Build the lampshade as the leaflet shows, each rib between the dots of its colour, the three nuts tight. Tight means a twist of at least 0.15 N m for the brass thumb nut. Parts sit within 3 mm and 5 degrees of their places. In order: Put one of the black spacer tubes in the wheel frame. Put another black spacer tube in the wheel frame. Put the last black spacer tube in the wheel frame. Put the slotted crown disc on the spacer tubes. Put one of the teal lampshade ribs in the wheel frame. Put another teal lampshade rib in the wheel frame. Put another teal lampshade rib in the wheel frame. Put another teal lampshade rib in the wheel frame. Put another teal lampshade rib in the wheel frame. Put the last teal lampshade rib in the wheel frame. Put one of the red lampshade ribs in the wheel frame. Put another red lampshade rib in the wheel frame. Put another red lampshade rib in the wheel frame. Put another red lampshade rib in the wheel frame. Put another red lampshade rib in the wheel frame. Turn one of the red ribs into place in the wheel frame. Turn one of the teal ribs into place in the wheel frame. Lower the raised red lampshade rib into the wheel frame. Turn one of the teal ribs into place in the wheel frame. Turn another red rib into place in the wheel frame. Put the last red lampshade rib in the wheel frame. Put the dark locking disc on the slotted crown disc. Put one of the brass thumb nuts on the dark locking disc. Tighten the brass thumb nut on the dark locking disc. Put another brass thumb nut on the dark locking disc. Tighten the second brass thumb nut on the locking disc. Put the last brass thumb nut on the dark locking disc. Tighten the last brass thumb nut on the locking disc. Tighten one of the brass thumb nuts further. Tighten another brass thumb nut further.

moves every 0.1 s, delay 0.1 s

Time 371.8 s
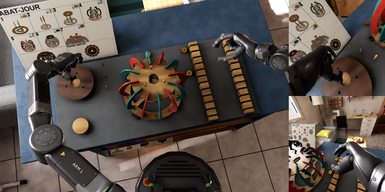C575 R569731354431571490476490597036t514521624i524572626m506572625r490540566l478539560e661695277 L429777355525597492468500405038t515489614i515417615m506457575r490460566l478461559e430704268

hold
L501506499
L501514499
L502515499
L501510500e506512502
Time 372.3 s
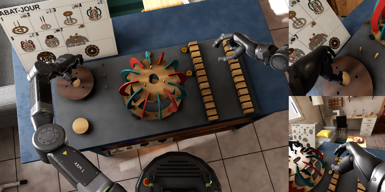C575 R569731354431571490476490597036t514521624i524572626m506572625r490540566l478539560e661695277 L429781354525596492468500405038t515490614i515417615m506457575r490460566l478461559e432707269

L501505500e504510501
L501504499t500498496i500503496
L501503499t501495493i501505492
L501503499t501495494i501504494
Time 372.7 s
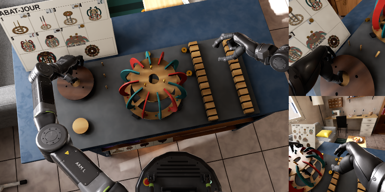C575 R569731354431571490476490596036t514521624i524572626m506572625r490540566l478539560e661695277 L429783355525596491468500405034t516487610i516420611m506457575r490460566l478461559e433710269

Lt500499501i500500501
Lt499498503i500503503m500500498r500500499l501500499
Lt499497503i500504502m500500497r500500497l501500497
Lm500500497
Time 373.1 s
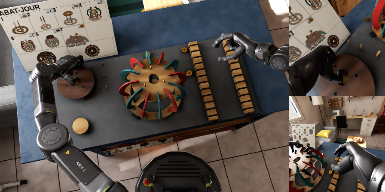C575 R570731354431571490476490597036t514521624i524572626m506572625r490540566l478539560e661695277 L429784355525596492469500405033t516486611i516420611m506456573r490460565l479461558e433711269

Lt499495499i500505498m500500497r500500497l500500497
Lt500495499m500500497r500500497
Lt500494499i501506498m500500497r500500497l500500498
L501498499m500500497r500500497l501499498
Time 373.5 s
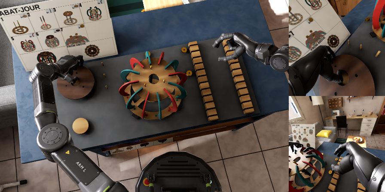C575 R570731354431571490476490597036t514521624i524572626m506572625r490540566l478539560e661695277 L429784355525597492469500405033t516486610i515420611m506456569r490460561l479461555e433711269

L501495499
L501491499m500500497r500499498l500499498
L501487499
L501483499m500500497r499499498l500499498
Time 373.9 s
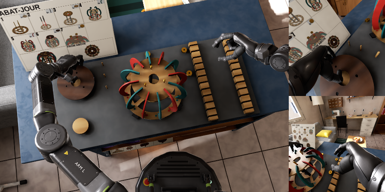C575 R569731354431571490476490597036t514521624i524572626m506572625r490540566l478539560e661695277 L429781355525597492468500405032t516486611i516421610m506456566r491459558l479459552e432709268

L501482498
L500487498
L501494499m500499499r500499499l500499499
hold
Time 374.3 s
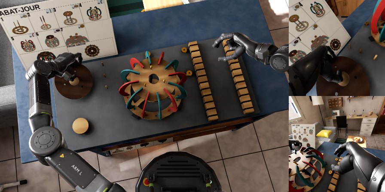C575 R569731354431571490476490597036t514521624i524572626m506572625r490540566l478539560e662695277 L429777354525597492469500405032t516486611i516421610m506456564r490459557l479458551e430706267

hold
Lr500498499
hold
L501497499
L501489499
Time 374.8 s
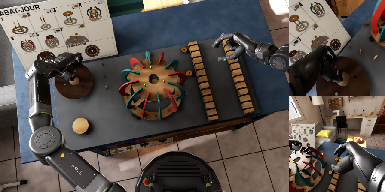C575 R569731354431571490476490597036t514521624i524572626m506572625r490540566l478539560e662695277 L429777355525597492468500405032t516486611i516421610m506455563r490457556l478458550e430706267

L501479499
L502466499
L507458498
L515454497500499499500
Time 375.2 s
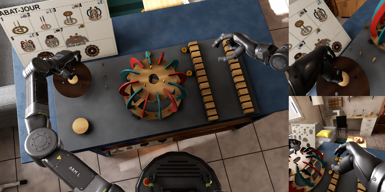C575 R569731354431571490476490597036t514521624i524572626m506572625r490540566l478539560e662695277 L430767355525597492469500405032t516486611i516421610m506455563r490457556l478458550e426700263

L525454496499498497500e489477487
L534457496498497495500e492479487
L539460495498497495500e494481491
L541461495499497495500
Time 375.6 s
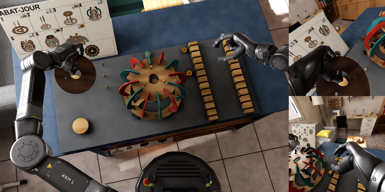C575 R570731354431571490476490597036t514521624i524572626m506572625r490540566l478539560e662695277 L441749353530595492472500404032t516486611i516421610m506455563r490457556l478458550e422691258

L542463495499496494500
L544466495498496494500
L546469494498496494500
L551478494498496493500
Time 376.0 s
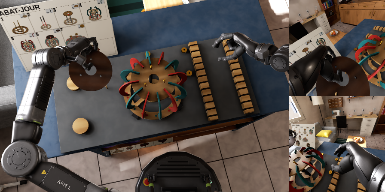C575 R569731354431571490476490597036t514521624i524572626m506572625r490540566l478539560e661695277 L459735352537593492477500403032t516486611i516421610m506455563r490457556l478458550e421687256

L553487494498495492500e502493504
L554495493498495492500e503493508
L555499493498495493500
L555503493498495493500
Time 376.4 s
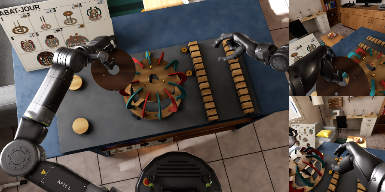C575 R569731354431571490476490597036t514521624i524572626m506572625r490540566l478539560e661695277 L481730349547588492484500401032t516486611i516421610m506455563r490457556l478458550e422684258

L556503493498495492500
L555504493498495492500e512495516
L550505494498495493500e513494519
L532508496e509497513
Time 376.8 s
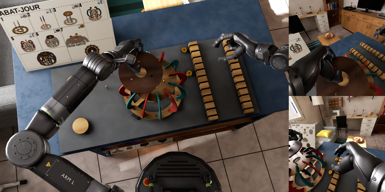C575 R570731354431571490476490597036t514521624i524572626m506572625r490540566l478539560e661695277 L504732347557582493491498400032t515486611i516421610m506455563r490457556l478458550e427682265

L513511497500499498500
L502508498
L499502499t501494498i500505500
hold
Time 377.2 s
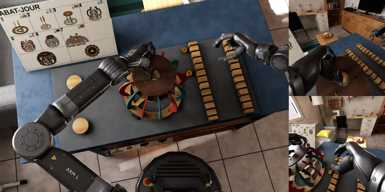C575 R570731354431571490476490597036t514521624i524572626m506572625r490540566l478539560e661695277 L510736346559581494493498400032t515486611i516421610m506455563r490457556l478458550e428683266

hold
hold
hold
hold
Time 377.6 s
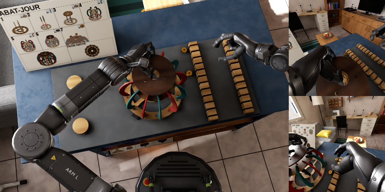C575 R570731354431571490476490597036t514521624i524572626m506572625r490540566l478539560e661695277 L510736346559581494493498400032t516485610i515420611m506455563r490457556l478458550e428683266

L500502499500499500500
L501504499500498500500
L501504499
L501502499
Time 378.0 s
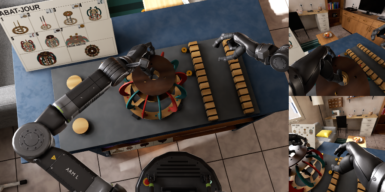C575 R570731354431571490476490597036t514521624i524572626m506572625r490540566l478539560e661695277 L510737346559581495494498400032t516485610i515420611m506455563r490457556l478458550e428683267

L500502499
L500502499
L500503499
L500504499
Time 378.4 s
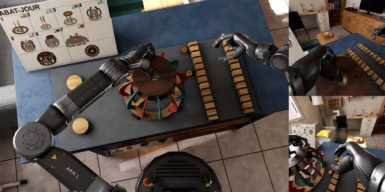C575 R570731354431571490476490597036t514521624i524572626m506572625r490540566l478539560e661695277 L510738346559580495494498400032t516485610i515420611m506455563r490457556l478458550e428684267

L500505499
L500504499
L500503499
L500502499
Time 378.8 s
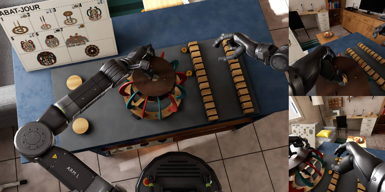C575 R570731354431571490476490597036t514521624i524572626m506572625r490540566l478539560e661695277 L510741347559581495494498400032t516485610i515420611m506455563r490457556l478458550e428685267

hold
hold
hold
hold
hold
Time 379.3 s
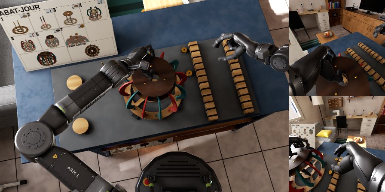C575 R570731354431571490476490597036t514521624i524572626m506572625r490540566l478539560e661695277 L510742347559580495494498400032t516485610i515420611m506455563r490457556l478458550e428685267

L501499498501500499500
L501501498501500498500
L500502498501500498500
L500502499502500498500
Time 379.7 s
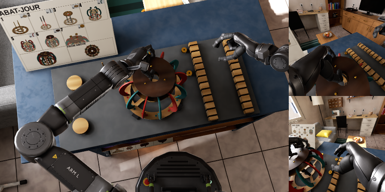C575 R570731354431571490476490597036t514521624i524572626m506572625r490540566l478539560e661695277 L510742346561580496494499400032t516485610i515420611m506455563r490457556l478458550e428686267

hold
L500500498500500499500
hold
hold
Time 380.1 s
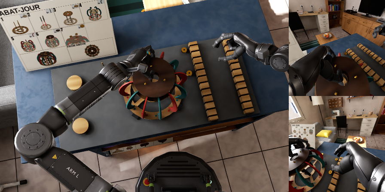C575 R570731354431571490476490597036t514521624i524572626m506572625r490540566l478539560e661695277 L510743346562578497494500400032t516485610i515420611m506455563r490457556l478458550e428687266

Lt500496500i501505499
Lt500499500i500502500
Lt500500501i500499501
Lt499501502i500498503
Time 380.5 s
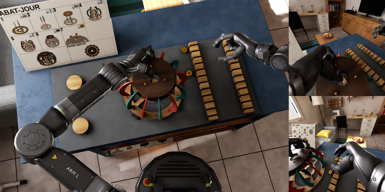C575 R570731354431571490476490597036t514521624i524572626m506572625r490540566l478539560e661695277 L510743346562578497494500400033t516485611i515419613m506455563r490457556l478458550e428687266

Lt499502504i500497504
Lt500504506i500496505m500501504r500501502l500501501
Lt501504504m500501505
Ll500501501
R499500499 L500497499t500502501m500500504r500501502l501502505
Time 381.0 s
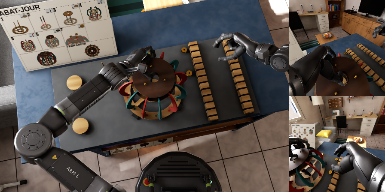C575 R570731354431571490476490597036t514521624i524572626m506572625r490540566l478539560e661695277 L510743346562578497494500400039t516490616i515415618m506456568r490458557l478459551e428687266

R495507499502497495500 L501488499m500500505r500502506l501502505
R489516498504494489500 L499478498501500500500m500500505l501502504
R481527498507490482500 L491471495501502503500r500500504l501501503
R475536497509487476500e471492523 L480471490502505506500m500500502r500500502l500500502
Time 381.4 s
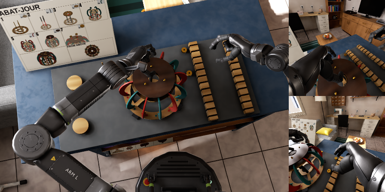C575 R566739354442581489466489594036t514521624i524572626m506572625r490540566l478539560e657695281 L509735346561579497493501400040t516491617i515415618m506457573r490460563l479461557e426685264

R472540497510485474500e464490526 L468482484503507509500r500500502e485493477
R471540497511484473500 L459495480504509511500i500499500r500500502l500500501e484499472
R472536497511485473500 L456502478503510512500l500500501e484503469
R473534496510486474500 L456504478503510513500l500500501
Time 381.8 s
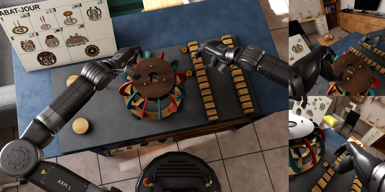C575 R555756354480598493443494582036t514521624i524572626m506572625r490540566l478539560e640691292 L492732338548588495481504402040t516491617i515415618m506457574r490460565l479461559e420684253

R480539497508490481500 L457504478504510513500
R489543498505494489500 L457503478504510513500
R498538498502498495500 L458503478504510513500
R501527499 L459503479504510513500
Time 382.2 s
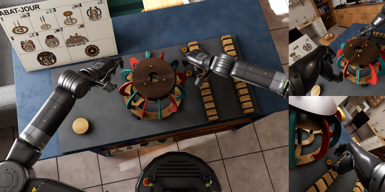C575 R550773353500600500434500575036t514521624i524572626m506572625r490540566l478539560e629696296 L473734330530595495467505406041t516491617i515414618m506457574r490459566l478461559e415686240

R501515499 L457503478503510513500
L457504478503510513500
L457504478504510513500
L458504478504510512500
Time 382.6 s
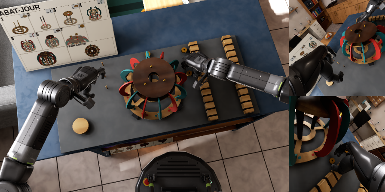C575 R550777353500600500434500575036t514521624i524572626m506572625r490540566l478539560e628699296 L454737321511599497453503412041t516491617i515414618m506457574r490459566l478461559e412689228

L466502482503508510500
L475501487502506508500
L488501493
hold
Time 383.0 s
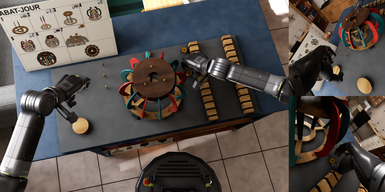C575 R550777353500600500434500575036t514521624i524572626m506572625r490540566l478539560e628699296 L442738315500600500445500416041t516491617i515414618m506457574r490459566l478461559e412690221

L501499499
hold
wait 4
R501507499
R501514499e496506500
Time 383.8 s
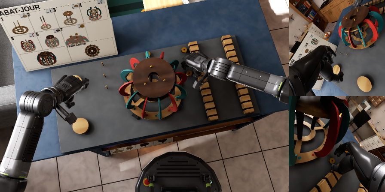C575 R550777353500600500434500575036t514521624i524572626m506572625r490540566l478539560e628700296 L442738315500600500445500416041t516491617i515414618m506457574r490459566l478461559e412690221

R501518499e493508501
R501515500t501503500i500496500m500498500
R501509499t501505500i500494500m500496500
Ri500494500m500496500
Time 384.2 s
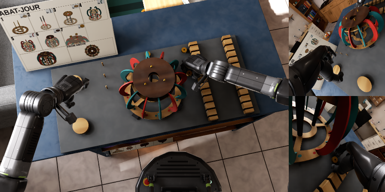C575 R550784353500600500434500575033t515523624i524570626m506571625r490540566l478539560e626703296 L442738315500600500445500416041t516491617i515414618m506457574r490459566l478461559e412690221

R501499499t500504500i500494500m500496500
Rt500503500i500494500m500496500
Rt500503500i500494499m500496500
Rt500504500i500494499m500496500
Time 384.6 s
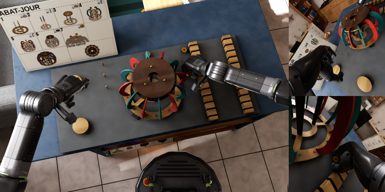C575 R550784353500600500434500575021t515528624i524563626m506566625r490540566l478539560e626703296 L442738315500600500445500416041t516491617i515414618m506457574r490459566l478461559e412690221

Rt500499500i500499500m500496500
Rm500496500
Rt500502500i499498500m500501500
Rt500508499i499496499m500499500r500500499l501500499
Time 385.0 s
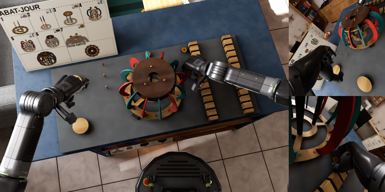C575 R550784353500600500434500575020t515526624i524561626m506562625r490540566l478539560e626703296 L442738315500600500445500416041t516491617i515414618m506457574r490459566l478461559e412690221

R501497500t501511498i499495499m500498499r500500497l501500497
R502484500t501506499i499497499m500498499
R504469501t501506498i499496498m500497498r500500497l501500497
R507454503t501507498i499495498r500500497l501500497
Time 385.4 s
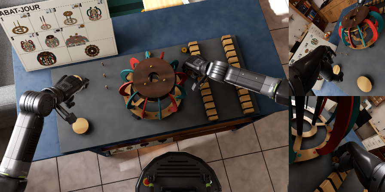C575 R550781353500600500434500575018t515529625i524561626m506563625r490540563l479539557e628699296 L442738315500600500445500416041t516491617i515414618m506457574r490459566l478461559e412690221

R509447502500499500500t501508498e512468499
R506442500500495500500t501509498r500500497l500500498
R500442497500489500500t501510498m500497499l500501498
R489446490500480500500t501511497i499494498m500496499r500501497
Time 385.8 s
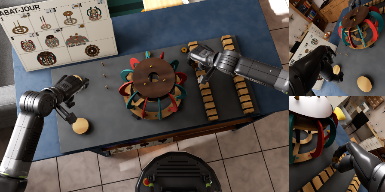C575 R553759354500600500431500572017t515529624i524561625m506562625r490540560l479539554e633687295 L442738315500600500445500416041t516491617i515414618m506457574r490459566l478461559e412691221

R480450484500472500500t501511497l500501498
R474452480499466500500m499495498
R471456479499464500500r500501499l500501499
R470464478500463500500e470499509
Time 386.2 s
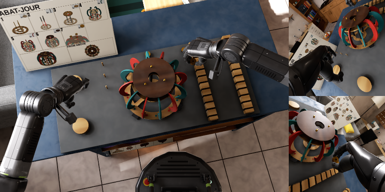C575 R544738348500600500408500539017t515530624i524561625m506562625r490541557l479540552e629685296 L442738315500600500445500416041t516491617i515414618m506457574r490459566l478461559e412691221

R470472477500462500500e464500509
R471481478500462500500r499501499l500501499e459503508
R470489478499462500500e452505506
R470495478500462500500e447505504
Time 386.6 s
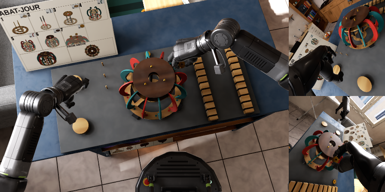C575 R531728339500600500401500485017t515530624i524560625m506562625r490542557l478541551e613686299 L442738315500600500445500416041t516491617i515414618m506457574r490459566l478461559e412690221

R471498478500464501500e446503501
R480505483500473500500
R489508490500484500500
R497506496
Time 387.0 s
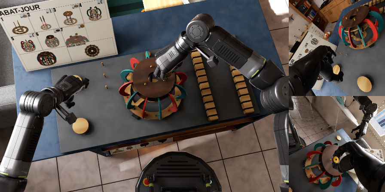C575 R520729331500600500418500443017t515530624i524560625m506562625r490542556l478542551e596687299 L441738315500600500445500416041t516491617i515414618m506457574r490459566l478461559e412690221

hold
R501499499500500500500
hold
hold
